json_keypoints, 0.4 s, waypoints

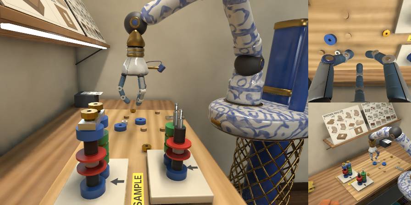R 551 -13 147, 0 0 -100, 74 67 0, 34, tips 0 -25 146, 22 13 147, -22 12 147. Base. Camera 713 600 300, -35 -91 -25, -94 35 4
{"arm": {"points": [551.3, -13.0, 267.0, 530.8, -31.4, 147.1, 571.2, 4.8, 146.9], "thumb": [0.0, -25.3, 146.5], "index": [21.7, 12.6, 146.7], "middle": [-21.7, 12.4, 146.8]}, "base": [0.0, 0.0, 0.000]}

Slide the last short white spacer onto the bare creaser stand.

{"arm": {"points": [561.7, -129.3, 204.4, 545.8, -151.5, 84.5, 578.0, -108.1, 84.3], "index": [21.9, 12.6, 146.7], "middle": [-21.8, 12.3, 146.7]}, "base": [0.0, 0.2, 0.000]}
